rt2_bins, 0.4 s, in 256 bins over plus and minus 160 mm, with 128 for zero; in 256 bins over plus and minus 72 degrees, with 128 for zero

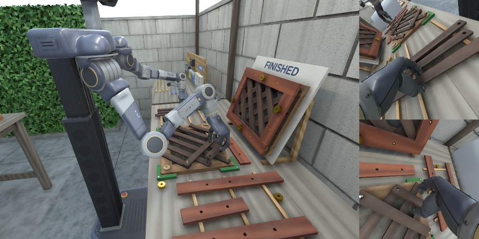R 504 -207 93, -21 10 -97, 71 -67 -22, 44, tips 15 18 124, 23 77 125, 6 77 125, -10 40 65, -22 39 59. L 437 439 25, 0 0 -100, 1 100 0, 26, tips 16 -25 124, 24 -66 125, 7 -66 125, -10 -43 56, -22 -42 50. Base. Camera 273 -841 536, 10 90 -43, 99 -13 -4

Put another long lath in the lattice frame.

0 136 122 125 134 141 129 145 128 125 128 129 129 128 128 128 128 128 128 129 129 127 129 128 128 128 128 128 128 226 128 128 128 128 128 128 128 128 128 128 128 128 128 128 128 128 128 128
